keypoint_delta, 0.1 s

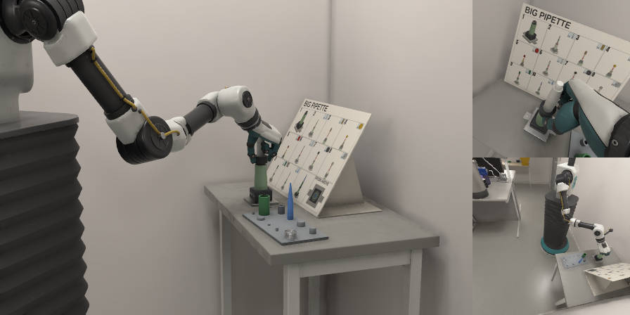R 67 338 1680, -12 93 36, 93 -2 36, 18, tips 14 23 124, 15 70 125, 6 43 68, -10 40 61, -21 39 55. Base. Camera 468, 0 20 98, 100 1 0

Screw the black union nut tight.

R479500499551499518527500488t502510498i502490497m500500498r500500498l500501498 B500500500
